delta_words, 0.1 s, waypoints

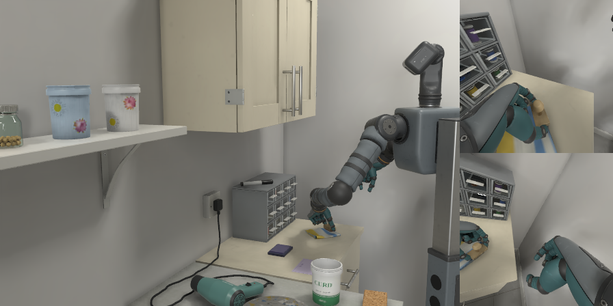R 569 448 1935, -16 98 -8, -46 0 89, 20, tips 15 23 124, 15 71 126, 6 43 75, -10 40 66, -21 39 60. L 404 593 1870, 48 87 16, 32 0 -95, 31, tips 15 -16 124, 16 -79 126, 6 -45 63, -10 -42 56, -22 -42 51. Camera 621, 0 15 99, 100 1 0

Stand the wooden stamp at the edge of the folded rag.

R right 0 close 1t500500500i500500499m500500500r500500500l500501498 L left 2 down 1 near 1 tipaway 0 close 15t502477495i502524495m500500500r500500500l501502502
